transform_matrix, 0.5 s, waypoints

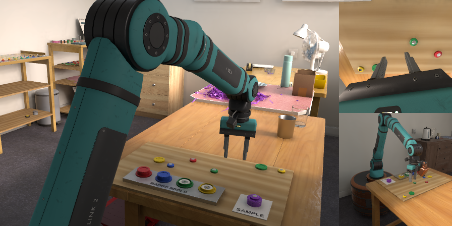R 786 -288 72, 0 1 -100, 0 100 1, 49. Camera -244 -292 508, 94 21 -29, 22 -97 3
matrix: -1.000 0.001 -0.003 0.786 0.001 1.000 0.005 -0.288 0.003 0.005 -1.000 0.072; gripper: 0.049

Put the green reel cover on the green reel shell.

matrix: -1.000 0.001 -0.001 0.841 0.001 1.000 0.000 -0.374 0.001 0.000 -1.000 0.044
